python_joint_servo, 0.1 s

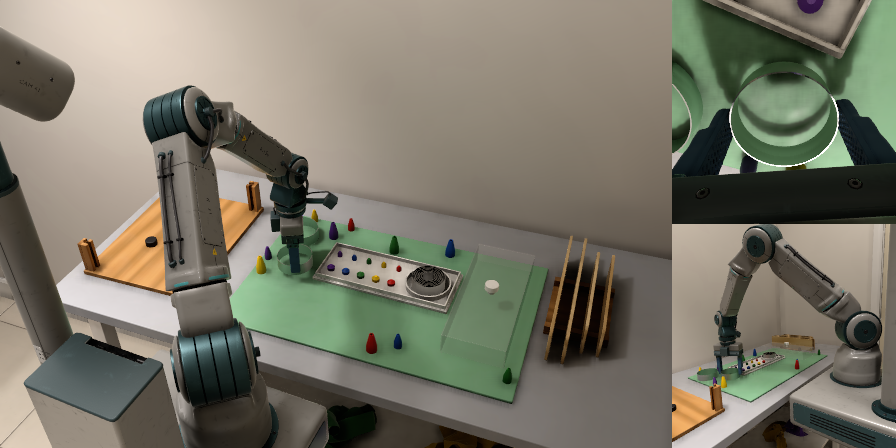R joints -41 42 -34 105 33 43 50, 546 135 44, 0 0 -100, -88 -48 0, 79. Torso joints 529. Base. Camera -516 -505 1026, 72 36 -59, 42 -90 -4
arm.servo_j([-0.714, 0.731, -0.594, 1.835, 0.576, 0.754, 0.878])
arm.gripper.move(0.079)
torso.move(0.529)
base.move(0.000, 0.000, 0.000)

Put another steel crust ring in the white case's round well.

arm.servo_j([-0.701, 0.669, -0.633, 1.829, 0.526, 0.818, 0.872])
arm.gripper.move(0.069)
